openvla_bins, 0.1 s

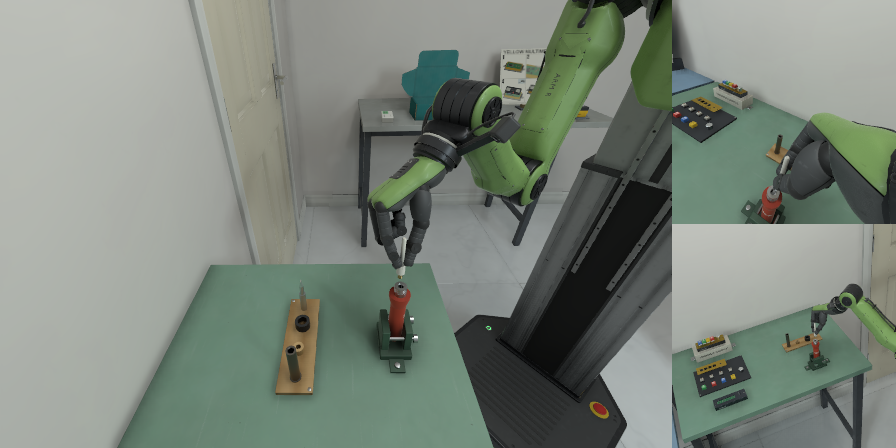R 91 47 425, 8 97 22, -98 12 -14, 0, tips 15 39 124, 16 54 126, 7 45 63, -10 43 56. Base. Camera 473, -2 -82 -57

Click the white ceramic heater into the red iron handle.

128 128 128 128 128 127 0 128 128 128 128 128 128 128 128 128 128 128 128 128 128 128
